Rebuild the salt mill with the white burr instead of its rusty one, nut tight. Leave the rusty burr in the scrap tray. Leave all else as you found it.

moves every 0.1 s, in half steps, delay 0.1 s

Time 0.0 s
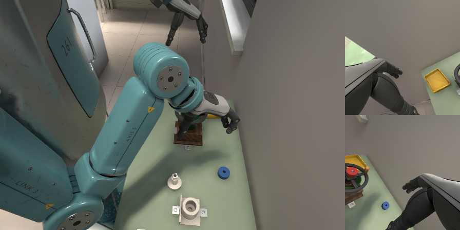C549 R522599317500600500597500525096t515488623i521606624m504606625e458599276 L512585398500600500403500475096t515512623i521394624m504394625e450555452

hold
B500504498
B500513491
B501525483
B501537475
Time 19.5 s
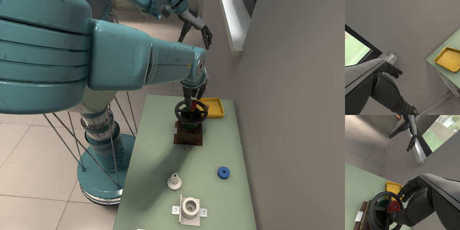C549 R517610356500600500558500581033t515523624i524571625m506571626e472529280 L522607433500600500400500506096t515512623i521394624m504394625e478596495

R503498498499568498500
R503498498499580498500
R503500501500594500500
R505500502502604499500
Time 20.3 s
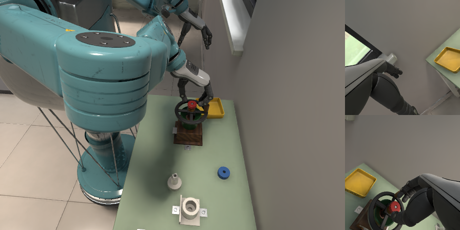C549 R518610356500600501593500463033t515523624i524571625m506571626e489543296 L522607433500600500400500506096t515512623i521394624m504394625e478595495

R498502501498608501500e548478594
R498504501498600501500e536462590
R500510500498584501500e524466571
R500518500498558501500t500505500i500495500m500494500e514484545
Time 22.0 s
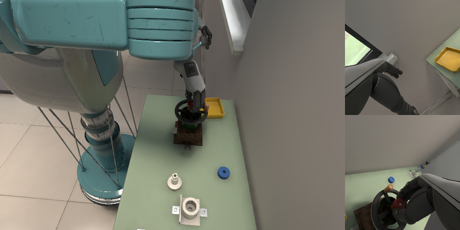C549 R518615356500600500547500412019t515530624i524564624m506563625e496536313 L522607433500600500400500506096t515512623i521394624m504394625e478595495

R503500498502394499500
R502500499500390500500e456474421
R503500501500390500500e446494411
R501500502502390499500e431518392
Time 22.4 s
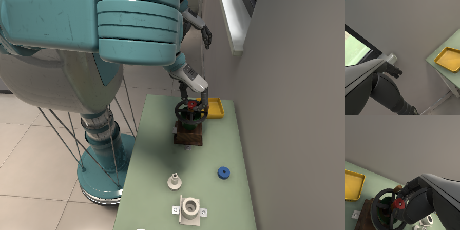C549 R518615356500600500595500468019t515529624i524564624m506563624e488532297 L522607433500600500400500506096t515512623i521394624m504394625e478595495

R501500502502390499500e423538394
R501500502502390499500
R498502501500392500500
R499500503502408499500
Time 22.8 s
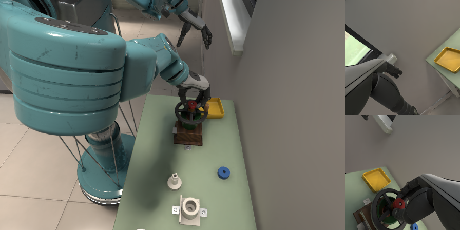C549 R518615355499600500589501546019t515530624i524564624m506563625e475534281 L522607433500600500400500506096t515512623i521394624m504394625e478595495

R499500503502438499500
R499500503502458499500
R499500503500466500500
R499500503500470500500e515464531
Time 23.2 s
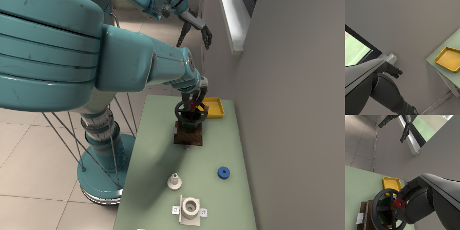C549 R518615355500600500561500579019t515530624i524564625m506563625e475523286 L522607433500600500400500506096t515512623i521394624m504394625e478595495

R501500502500470500500e507498508
R501500502500470500500
R500500504500462500500
R499500503500444500500e491600464
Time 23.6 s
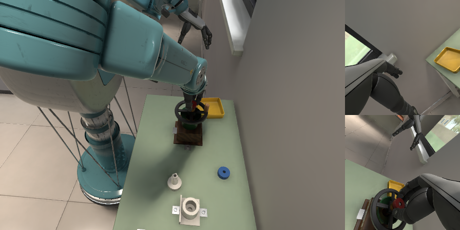C549 R518615355500600500542500591019t516530624i524564625m506563625e475528284 L522607433500600500400500506096t515512623i521394624m504394625e477595495

R498500501500432500500
R498500501501420502500
R498500501501404502500
R498500501500394500500
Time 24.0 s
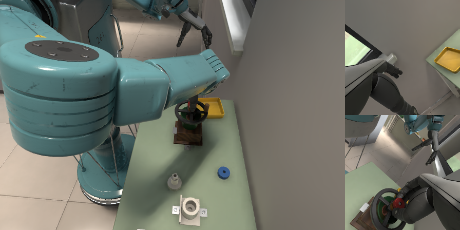C549 R518615355500600500492500600019t516530624i524565625m506563625e479544284 L522607433500600500400500506096t515512623i521394624m504394625e478595495

R497500502500392500500e559520568
R497500502500392500500
R498500501500390500500e553504583
R497500499500390500500
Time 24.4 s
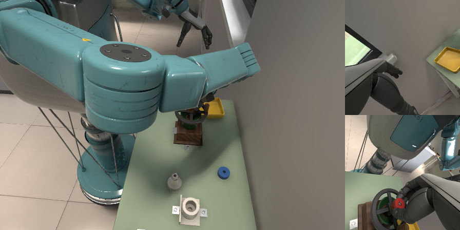C549 R518615356500600501424499565019t516530624i524565625m506563625e491547299 L522607433500600500400500506096t515512623i521394624m504394625e478595495

R497500499497390499500e539490582
R497500499497392499500
R497500499499392498500e522480563
R498500497499392498500
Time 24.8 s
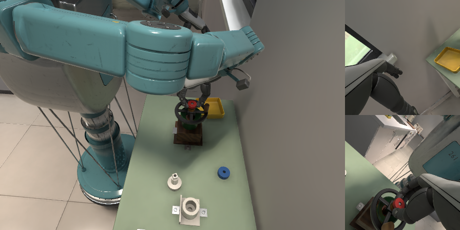C549 R518615356499600501400499491019t516530624i524565625m506563625e498546315 L522607433500600500400500506096t515512623i521394624m504394625e478595495

R498500497499396498500
R499500498497412499500e506482527
R501500497499436498500
R501500497499462498500
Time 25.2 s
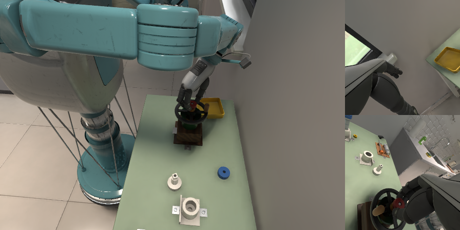C549 R518615356499600500429499430019t516530624i524565625m506563625e499542321 L522607433500600500400500506096t515512623i521394624m504394625e478595495

R501500497499484498500
hold
hold
Rt500510497i499496499m500496498
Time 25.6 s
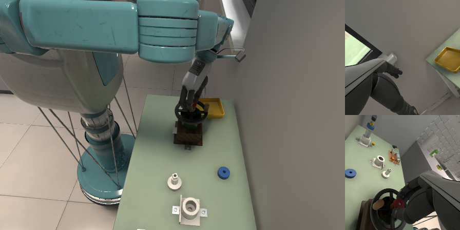C549 R518615356499600500438500422020t516529624i524565625m506563625e499542321 L522607433500600500400500506096t515512623i521394624m504394625e478595495

Rt500501500i500499500m500499500
Rt500499500i500501500m500501500
R501500497t500499500i500502500m500502500
Rt500499500i500503500m500503500
Rt500498500i500503500m500503500
Ri500501500
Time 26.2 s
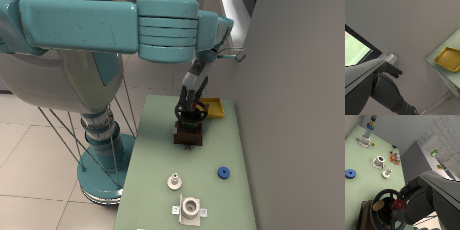C549 R518615356500600500438500422025t515526624i524568625m506566625e499542321 L522607433500600500400500506096t515512623i521394624m504394625e478595495

Ri500499500
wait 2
R500494500t500497500i500503500m500503500
R500484500500502500500m500504500
R500476500500518500500
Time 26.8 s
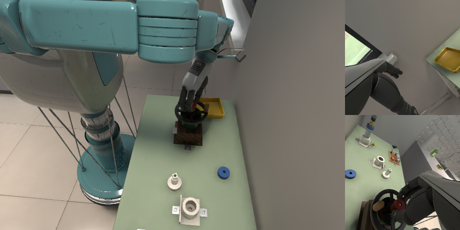C549 R518614356500600500437500422029t515524624i524568625m506569625e499541321 L522607433500600500400500506096t515512623i521394624m504394625e478595495

R500478500500550500500i500502500
R500486500500580500500e495506480
R500494500500598500500e492508470
R500498500500606500500
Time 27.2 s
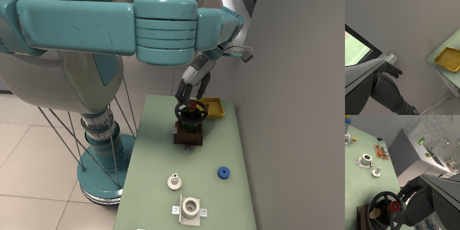C549 R518610356500600500411500455033t515523624i524571625m506571625e498542317 L522607433500600500400500506096t515512623i521394624m504394625e478595495

R499500498501608502500e483510445
R501502497501608502500
R502500499500608500500e464500424
R500500500500608500500
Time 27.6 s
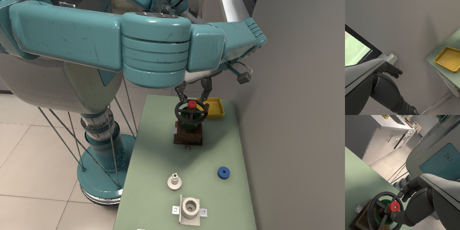C549 R518610356500600500405500532033t515523624i524571625m506571625e493543303 L522607433500600500400500506096t515512623i521394624m504394625e478595495

R497500499500606500500e451492420
R499500498500606500500
R500498500500608500500e437482425
R500500500503606501500e440474437
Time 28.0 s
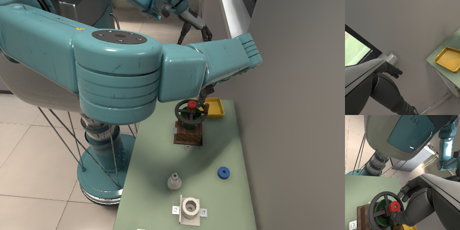C549 R518610356500600500456500590033t515523624i524571625m506571625e482541287 L522607433500600500400500506096t515512623i521394624m504394625e478595495

R500500500502600499500
R500500500500590500500
R499498503500570500500e477448492
R499498503502552499500
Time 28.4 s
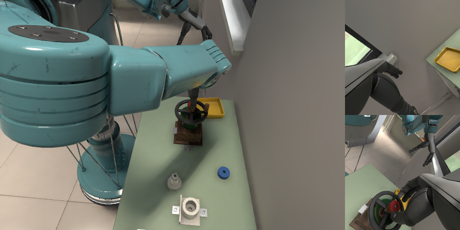C549 R518610355500600500524500597033t515523624i524571625m506571625e473532281 L522607433500600500400500506096t515512623i521394624m504394625e478595495

R500500500502542499500e499444519
R500500500501540502500e501442522
R497500499499542503500e500472512
R497502502499548503500e492526482
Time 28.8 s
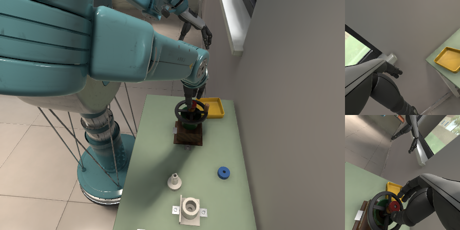C549 R518610356500600500553500585033t515523624i524571625m506571625e473522284 L522607433500600500400500506096t515512623i521394624m504394625e478596495

R501500502500558500500e489570465
R503500498501566497500e492580470 Le500498500
R503498498499578498500e510566492
R504498500500594500500
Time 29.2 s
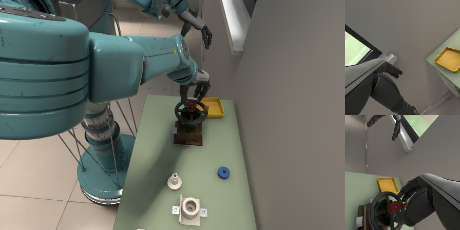C549 R518610356499600500588501548033t515523624i524571625m506571625e473537279 L522607433500600500400500506096t515512623i521394624m504394625e478595495

R503498501502604499500e557520548
R500500500499608498500
R500500500499610498500e575508584
R500500500498610501500e569502594
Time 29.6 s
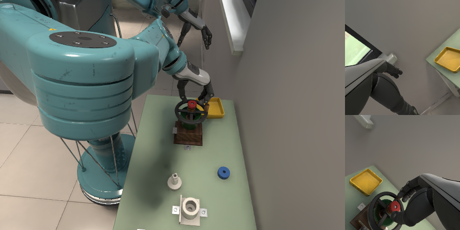C549 R518610356500600501598500483033t515523624i524571625m506571625e486541292 L522607433500600500400500506096t515512623i521394624m504394625e478595495

R500502500498608501500e558504591
R498502501498608501500e547486593
R500506500498600501500e535474583
R500512500498584501500e523470570
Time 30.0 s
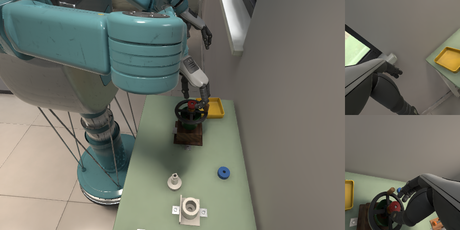C549 R518610356501600501557500418033t515523624i524571625m506571625e496538310 L522607433500600500400500506096t515512623i521394624m504394625e478595495

R500520500498558501500t500506500i500496500m500495500e513492541
R500520500500528500500t500511500i500490500m500489500e507508521
R499520498i500490500
Rt500501500i500496500m500495500
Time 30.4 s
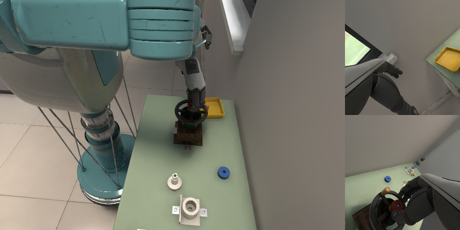C549 R518614356500600500525500403022t515528625i524566625m507565625e498538316 L522607433500600500400500506096t515512623i521394624m504394625e478595495

Rt501504498i500501499m500500499
Rt501512496i499498499m500497498
Rt502520494i499494498m499494497
Rt502520494i499492498m499492497
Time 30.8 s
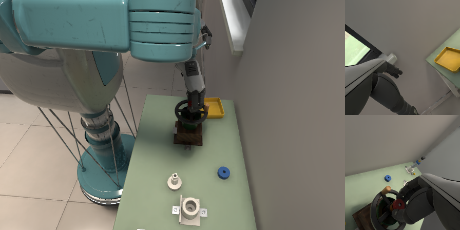C549 R518614356500600500526500403019t515530624i524565625m506564625e498538316 L522607433500600500400500506096t515512623i521394624m504394625e478595495

hold
R502500499500492500500i498492498m500492497
R502500499500478500500
R502500499500454500500
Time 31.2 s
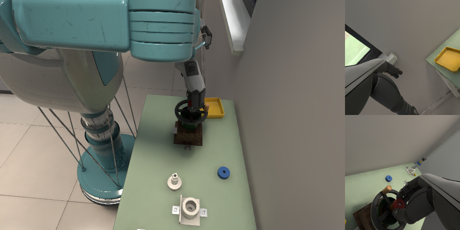C549 R518614356500600500532500405019t515530624i524565625m506563625e497538316 L522607433500600500400500506096t515512623i521394624m504394625e478595495

R502500499500426500500
R502502499500406500500e477472451
R502500499500396500500
R502500499500392500500e456474421
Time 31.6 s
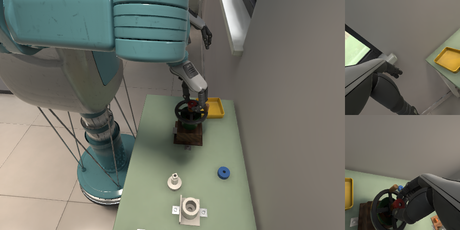C549 R518614356500600500582500443019t515530624i523564625m506563625e493533306 L522607433500600500400500506096t515512623i521394624m504394625e478595495

R502502499502392499500
R500502500502392499500e432518394
R500500500500394500500e427538401
R500500500500396500500e431526422
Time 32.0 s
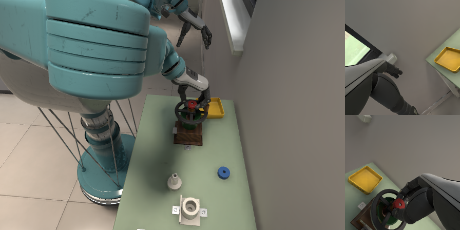C549 R518614356500600500599500517019t515530624i523565625m506563624e480535286 L522607433500600500400500506096t515512623i521394624m504394625e478596495

R500502500500398500500
R500502500503408501500
R501502502503434501500
R499500503502456499500e510448526
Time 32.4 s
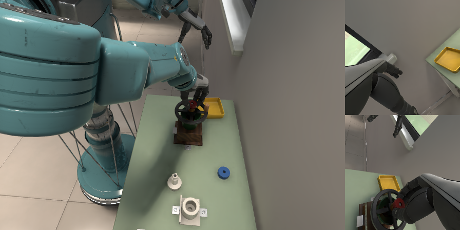C549 R518614356500600501569500572019t516530624i523565625m506563624e473530281 L522607433500600500400500506096t515512623i521394624m504394625e478595495

R498500501500464500500e517442539
R500502500498468501500e517458534
R503502501498470501500t500518494i499491497e509492511
R501500502500468500500
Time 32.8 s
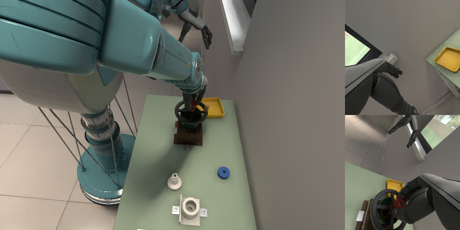C549 R518614356500600500550500587019t516530624i523565625m506563625e476522287 L522607433500600500400500506096t515512623i521394624m504394625e478595495

R501502502500456500500
R501502502500438500500e496602468
R500500500500428500500
R500500500501416502500
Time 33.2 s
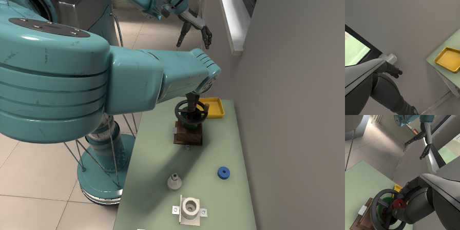C549 R518614356501600500512500599019t516530624i524565625m506563624e475539281 L522607433500600500400500506096t515512623i521394624m504394625e478595495

R500500500499400503500
R498500501500392500500
R498500501500390500500e562518573
R498500501500390500500
